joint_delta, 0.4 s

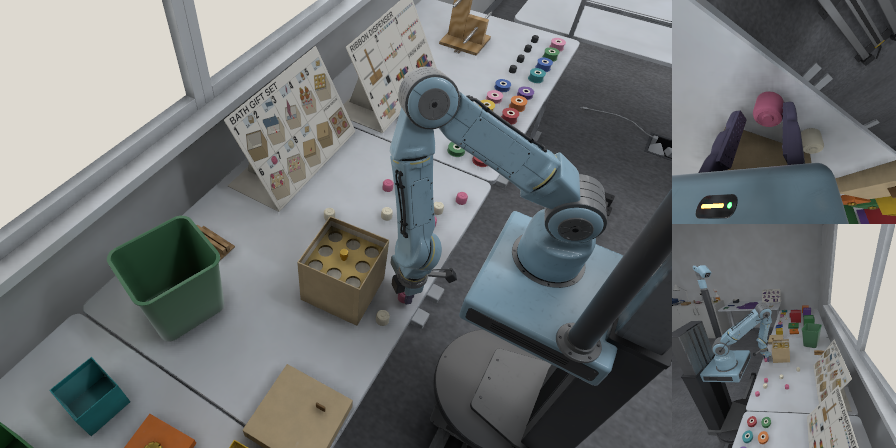R joints -17 52 29 139 -113 27 86, 309 217 26, 0 0 -100, -77 64 0, 45. Torso joints 584. Base. Camera 101 884 1093, 34 -55 -76, -85 -53 1

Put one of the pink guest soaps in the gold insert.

R502500500500499500499461 B500500500
